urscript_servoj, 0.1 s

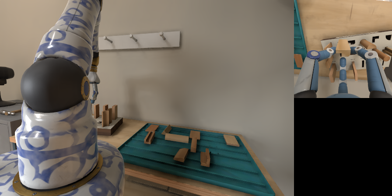R joints -24 34 14 85 -6 69 -27, 457 281 178, -13 -4 -99, 40 91 -8, 30, tips 0 -25 147, 22 14 147, -15 9 143. Torso joints 587. Base. Camera -145 -261 314, 93 35 -15, 35 -93 3
servoj([-0.4275, 0.5912, 0.2450, 1.4847, -0.0969, 1.2049, -0.4684])
rq_move(201)
set_thumb([0.000, -0.025, 0.147])
set_index([0.022, 0.014, 0.147])
set_middle([-0.015, 0.009, 0.143])
set_torso([0.587])
set_base([0.000, 0.000, 0.0000])

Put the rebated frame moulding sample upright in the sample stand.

servoj([-0.4575, 0.6737, 0.2777, 1.4050, -0.1223, 1.1716, -0.5458])
rq_move(228)
set_thumb([0.000, -0.018, 0.144])
set_index([0.016, 0.003, 0.143])
set_middle([-0.015, 0.008, 0.143])
set_base([0.000, 0.000, -0.0002])
